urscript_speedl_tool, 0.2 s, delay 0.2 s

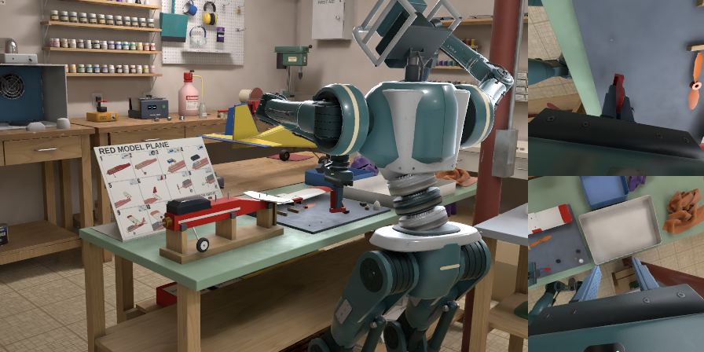R 568 57 2080, -7 94 34, 75 -17 64, 56. L 258 458 1836, 0 100 0, -41 0 91, 3. Base. Camera 517, 0 19 98, 100 -2 0

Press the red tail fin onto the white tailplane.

speedl(in_tool([0.000, 0.000, 0.000, 0.00, 0.00, 0.00]), a=5) # right
rq_move(125) # right
speedl(in_tool([0.101, 0.017, -0.066, -0.02, 0.00, -1.26]), a=5) # left
rq_move(255) # left
set_base([0.000, 0.000, 0.00])
